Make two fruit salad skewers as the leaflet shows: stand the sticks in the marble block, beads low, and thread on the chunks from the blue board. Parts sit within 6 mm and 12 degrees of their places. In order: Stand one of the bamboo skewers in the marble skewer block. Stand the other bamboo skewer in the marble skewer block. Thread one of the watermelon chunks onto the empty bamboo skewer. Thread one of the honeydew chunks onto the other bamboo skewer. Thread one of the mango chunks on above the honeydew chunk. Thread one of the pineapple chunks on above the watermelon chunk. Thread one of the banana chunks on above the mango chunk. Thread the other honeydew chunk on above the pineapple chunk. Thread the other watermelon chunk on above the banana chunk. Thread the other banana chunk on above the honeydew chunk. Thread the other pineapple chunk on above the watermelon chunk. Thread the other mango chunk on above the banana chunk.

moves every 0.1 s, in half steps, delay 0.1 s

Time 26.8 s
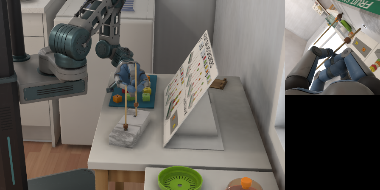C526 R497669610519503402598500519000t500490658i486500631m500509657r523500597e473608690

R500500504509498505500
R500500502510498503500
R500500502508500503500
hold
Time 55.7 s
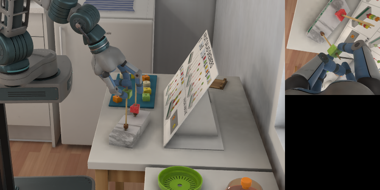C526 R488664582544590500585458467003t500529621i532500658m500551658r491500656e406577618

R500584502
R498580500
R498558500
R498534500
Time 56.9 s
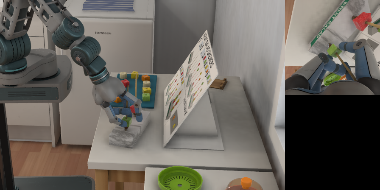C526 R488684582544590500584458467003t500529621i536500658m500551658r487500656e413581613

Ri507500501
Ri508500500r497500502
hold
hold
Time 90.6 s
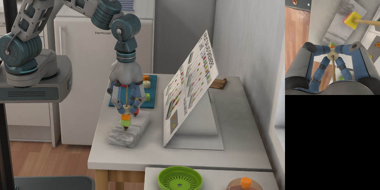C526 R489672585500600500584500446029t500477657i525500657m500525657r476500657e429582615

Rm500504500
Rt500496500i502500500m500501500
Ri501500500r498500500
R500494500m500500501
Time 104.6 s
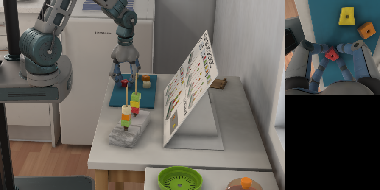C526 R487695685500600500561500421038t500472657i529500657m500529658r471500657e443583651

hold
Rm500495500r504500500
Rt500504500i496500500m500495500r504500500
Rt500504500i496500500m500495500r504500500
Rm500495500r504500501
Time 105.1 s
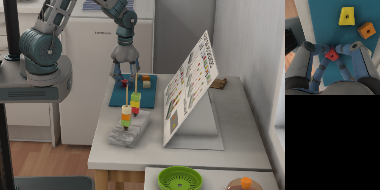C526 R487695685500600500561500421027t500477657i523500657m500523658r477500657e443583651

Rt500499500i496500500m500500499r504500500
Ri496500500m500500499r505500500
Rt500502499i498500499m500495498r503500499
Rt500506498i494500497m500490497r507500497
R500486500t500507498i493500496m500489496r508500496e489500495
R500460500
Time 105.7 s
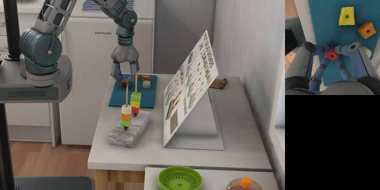C526 R487694685500600500561500421025t500478657i521500657m500522658r480500658e443583651

R499436490500492500500t500505498
R499424474500482498500
R498424449500468496500
R495432429500454496500
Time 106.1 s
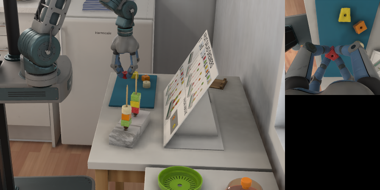C526 R487681681501600500568499427024t500478657i521500657m500522658r480500658e434578643

R497438415499446494500
R497440413497442494500
R495440411497442494500
R497440411495442493500
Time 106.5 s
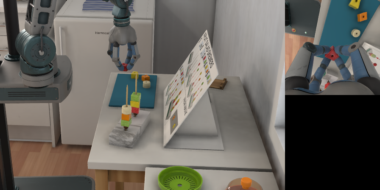C526 R486665661507600502593494465024t500478657i521500657m500522658r480500658e420574633

R497440411495442493500
R499440411493444493500
R501442409493444493500
R503446408491442493500
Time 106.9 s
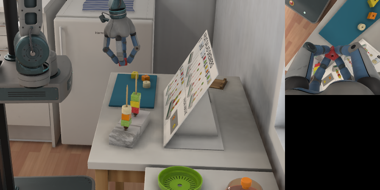C526 R485654644512599502599488502024t500478657i521500657m500522658r480500658e408573629

R508450404491442493500
R514452405489442495500
R520460404486442496500
R528468403484444496500
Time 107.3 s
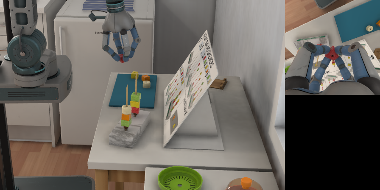C526 R487643624516599501589485544024t500478657i521500657m500522658r480500658e406573628

R534480402484446498500
R542492403484446502500
R538506404487444508500e566514468
R524518406492440515500e570522458
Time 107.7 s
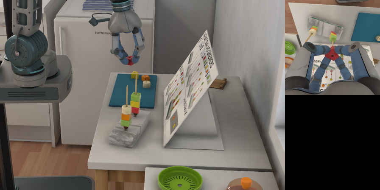C526 R495640603515599498563492577024t500478657i521500657m500522658r480500658e418575624

R504524420496446520500
R495524445500460520500i494500498m500490496
R491516473500476514500
R493508491
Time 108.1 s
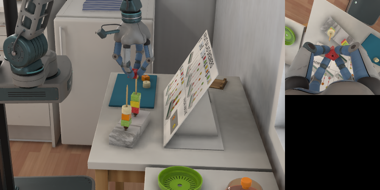C526 R494644587501600500531499595024t500478657i521500657m500521658r480500657e428579617

hold
R502500502
hold
hold
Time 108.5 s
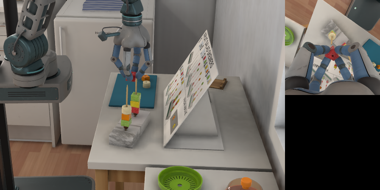C526 R494645587501600500531500595024t500478657i521500657m500521658r480500657e428579618

R491502493500502502500
R482504486500504502500
R484508486500504502500
R489510491500504500500
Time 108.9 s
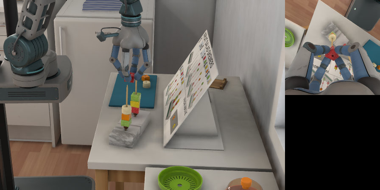C526 R492645585500600500533500595024t500478657i521500657m500521658r480500657e427579617

R497516496
R498522500
R498530502
R496538501
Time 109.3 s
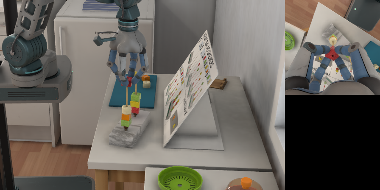C526 R491649585500600500534500594024t500478657i521500657m500521658r480500657e427579617

R496544501
R496548501
R496552500
R498550500
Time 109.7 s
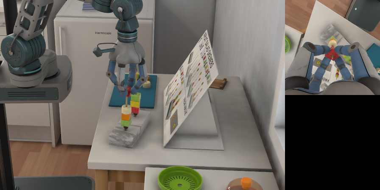C526 R490659585500600500534500594024t500478657i521500657m500521658r480500657e427580616

R500538500
R500526502
R500514500
R500504500
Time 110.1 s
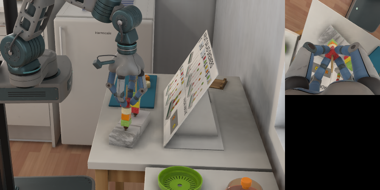C526 R490667585500600500534500594024t500478657i521500657m500521658r480500657e428581616

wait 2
Rt500503499i497500499m500495498r503500499
Rt500499500i499500500m500499500r501500500
Rt500498500i502500500m500502500r498500500
Rt500496500i504500500m500504500r496500500
Rt500494500i507500500m500507500r492500500
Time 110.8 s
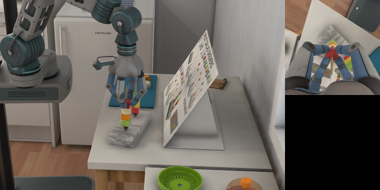C526 R490667585500600500534500594029t500476657i523500657m500524658r478500658e428581616

Rt500494500
Rt500497500m500504500r495500500
hold
R500484500t500501500
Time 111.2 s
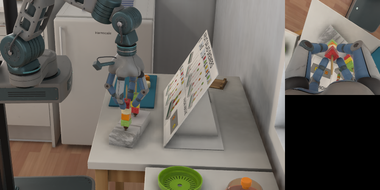C526 R490667585500600500534500594039t500470657i529500658m500529658r471500658e428581616

R500454500
R500424500
R500402502
R504406517500510502500
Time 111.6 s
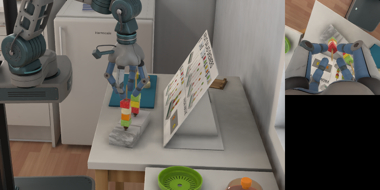C526 R490652585500600500534500594039t500471657i529500658m500529658r471500658e426578617

R510430548502526502500
R515456574502540502500e493494521
R517474589500548500500e493494523
R516490595500552500500
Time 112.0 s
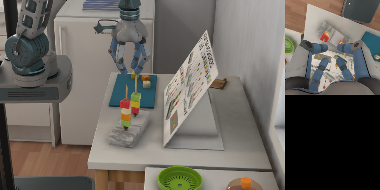C526 R492641598500600500557500582039t500471657i529500658m500529658r471500658e424576622

R518502595502554500500
R519514593502552500500
R517528593502552500500
R519540593502552500500
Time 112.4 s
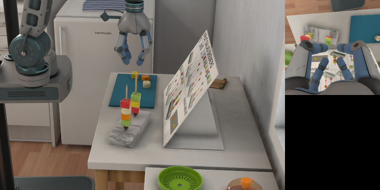C526 R496644619500600500585500553039t500471657i529500658m500529658r471500658e425575627

R519546593502552500500
R519550593502552500500
R516552595502552500500
R517554593500552500500
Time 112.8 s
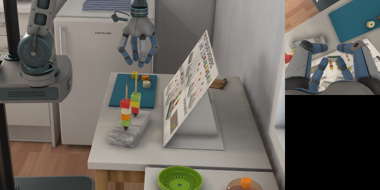C526 R500656641499600500599501512039t500471657i529500658m500529658r471500658e430575631

R519554593500552500500
R519554593502552498500
R517556593502552498500e543516530
R517556593502554500500e548522538
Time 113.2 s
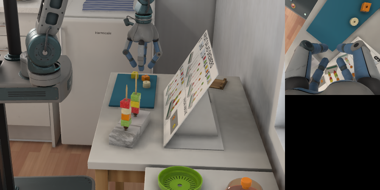C526 R504667659500600500598500478039t500471657i529500658m500529658r471500658e439577638

R519554593500554498500
R517558589500550498500
R516566583502546498500
R512564564502536498500
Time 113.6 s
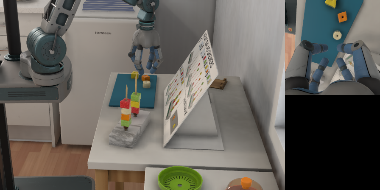C526 R508681680500600500581500441039t500471657i529500658m500529658r471500658e451582648

R508558535502522498500
R504542513
R502520502
R500504500500500500500
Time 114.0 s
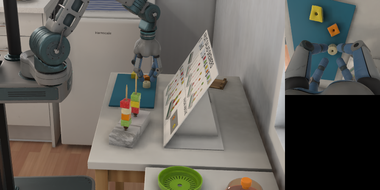C526 R509689683500600500577500436039t500471657i529500658m500529658r471500658e456585652

hold
hold
R500508498
R500516498
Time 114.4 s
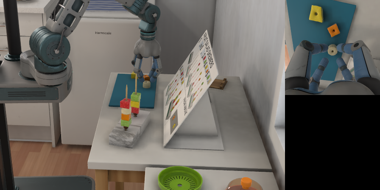C526 R508690683500600500577500436039t500471657i529500658m500529658r471500658e456585652

R500524498
R500528500
R500522500
R500512500
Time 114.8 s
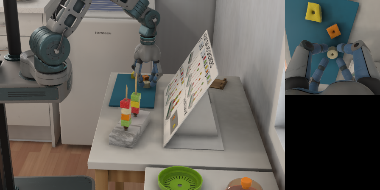C526 R509694683500600500577500436039t500471657i529500658m500529658r471500658e458587653

hold
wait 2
Rt500505500i495500500m500494500r506500500
hold
Rt500505500i495500500m500494500r506500500
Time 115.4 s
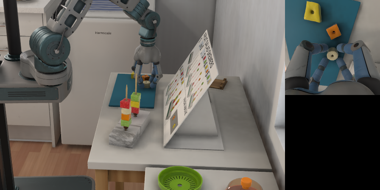C526 R509695683500600500577500436034t500474657i527500658m500527658r473500658e458587653

Rt500505500i495500500m500494499r506500499
Rt500505500i495500500m500494499r506500499
Rt500501499i497500498m500496498r503500498
Rt500504497i493500496m500492496r508500496
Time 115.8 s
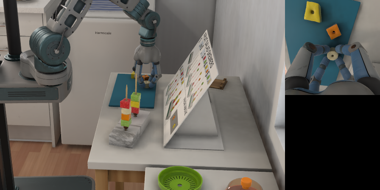C526 R509695683500600500577500436027t500477658i524500658m500523658r477500658e458587653

Ri492500496m500491496r509500496
R500486500r508500497
R500458500
R497436490
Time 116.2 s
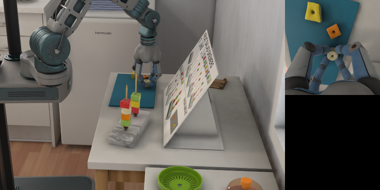C526 R509691683500600500577500436025t500478657i523500657m500522658r478500657e457586652

R496424471
R495424447500498500500
R491428428500496500500
R488434416
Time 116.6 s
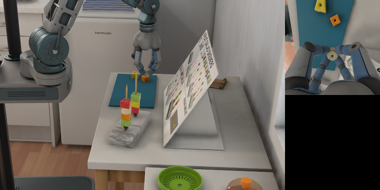C526 R507675673501600501578500437025t500478657i523500657m500522658r478500657e447580644

R489436412500496502500
R491438412500496502500
R491438412498496500500
R491436412498496500500
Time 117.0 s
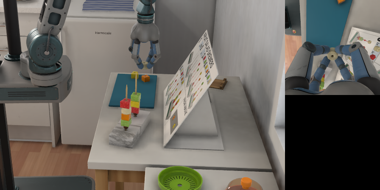C526 R504659651501600501580500440025t500478657i523500657m500522658r478500657e437576636

R491436412500496502500
R491438412500496502500
R491438412
R489444408498496500500e483504478
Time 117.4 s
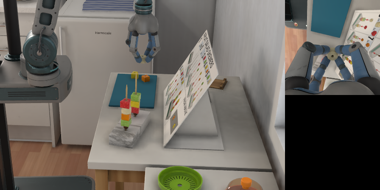C526 R502646632501600501581500442025t500478657i523500657m500522658r478500657e430575631

R488456402
R487474398498496502500
R491496398500496502500
R491514410500496500500
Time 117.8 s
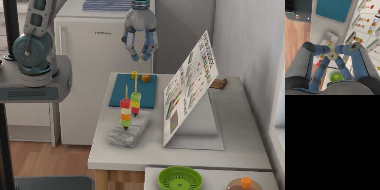C526 R500641613500600501583501444025t500478657i523500657m500522658r478500657e429576625

R491520430
R495516459498498500500
R500508484
R500502496
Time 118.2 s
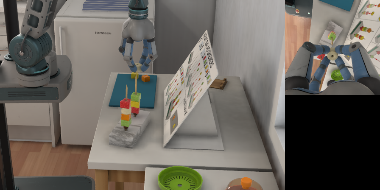C526 R498645603500600501584500446025t500478657i523500657m500522658r478500657e429577623

hold
hold
hold
R496502514
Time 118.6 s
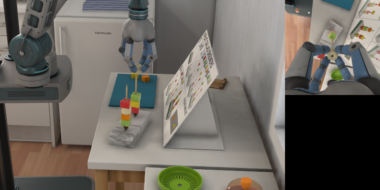C526 R498645603500600500584500445025t500478657i523500657m500522658r478500657e429577623

R495504524
R495508522
R498510514
R497516506
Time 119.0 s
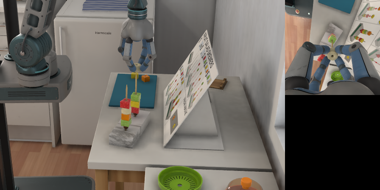C526 R498646607500600500584500446025t500478657i523500657m500522658r478500657e428576624

R498522502
R500532502
R501538504
R499544506
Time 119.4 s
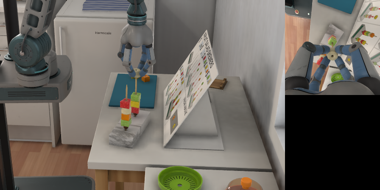C526 R498654608500600500584500446025t500478657i523500657m500522658r478500657e428577624

R499548506
R500550504
R500550502
R498540500
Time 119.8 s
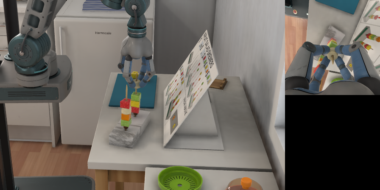C526 R497663608500600500584500446025t500478657i523500657m500522658r478500657e430577624

R498526500
R500512500
hold
hold
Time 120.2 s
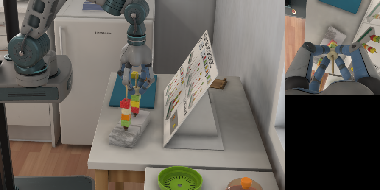C526 R497667608500600500584500445025t500478657i523500657m500522658r478500657e431578623

Rt500503500i495499498m500494498r506499498
Rt500501500i498500499m500498499r502500499
Rt500499500i501500500m500501500r499500500
Rt500497499i503500500m500503500r497500500
Rt500495500i504500500m500504500r495500500
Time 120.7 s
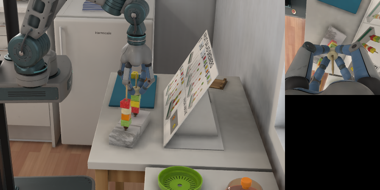C526 R497667608500600500584500445030t500475657i525500657m500524658r476500658e431578623

Rt500496500r496500500
Rt500498500i503500500m500504500r496500500
Rt500499500
R500496500
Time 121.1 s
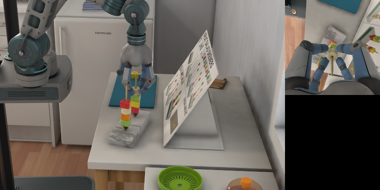C526 R497667608500600500584500446037t500472657i528500657m500528658r472500658e431578623

R500470500i501500500
R500440500
R500412500t500499501e483496504
R501402506e485498504
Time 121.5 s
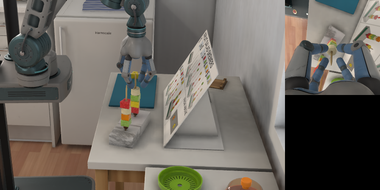C526 R497653608501600500584500445038t500471657i529500657m500529658r472500658e428577624

R499424536500496502500
R499458570500490502500
R500498595500488502500
R499526603500486500500
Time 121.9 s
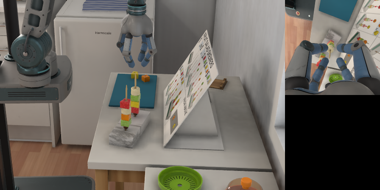C526 R497645621500600500587500450039t500471658i529500657m500529658r472500658e426575628

R499540605500486500500
R499540603500486500500
R499542603502486500500
R499542603502486500500
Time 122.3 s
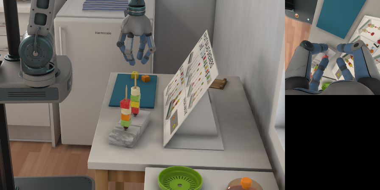C526 R497654643500600499592500460039t500471658i529500657m500529658r472500658e427575632

R499542603502486500500
R499544603502486500500
R499544603502486500500
R499542603500486500500
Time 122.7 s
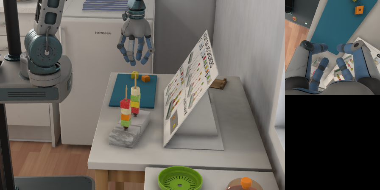C526 R497664666500600500595500469039t500471658i529500657m500529658r472500658e435576638

R499542603500486500500e539514543
R499544603502486500500e540520547
R498544600502486500500e540520551
R501544601502484498500
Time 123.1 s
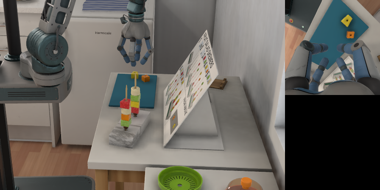C526 R497673688499600499598500479039t500471658i529500657m500529658r472500658e444579649

R500550597502486498500
R499556585502488500500
R501556557502492500500
R501550526
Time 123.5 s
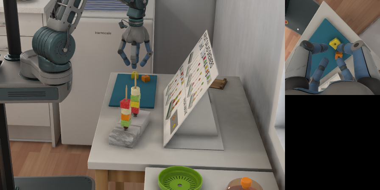C526 R497685705499600499599501488039t500471658i529500657m500529658r472500658e453584661

R499528506
R500508500
hold
hold
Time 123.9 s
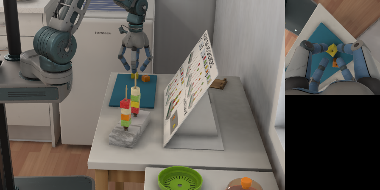C526 R497688706500600500599500488039t500471658i529500657m500529658r472500658e454585662

R500510500500498500500
R502518500500496498500
R502526500
R500528500
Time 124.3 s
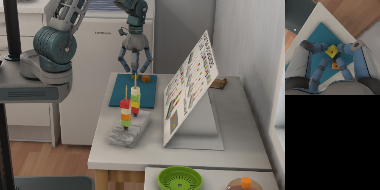C526 R497692706500600500599500490039t500471658i529500657m500529658r472500658e455586664

R500522500
R500512500
R500502500500500500500
hold
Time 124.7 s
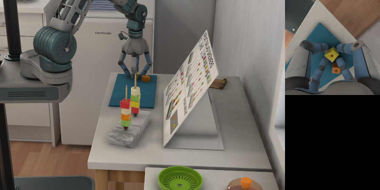C526 R497695706500600500599500490039t500471658i529500657m500529658r472500658e456587665

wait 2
Rt500506500i495500500m500494500r505500500
hold
Rt500506500m500494500r505500500
Rt500506500i495500500m500494500r505500500
Rt500506500i495500500m500494500r505500500
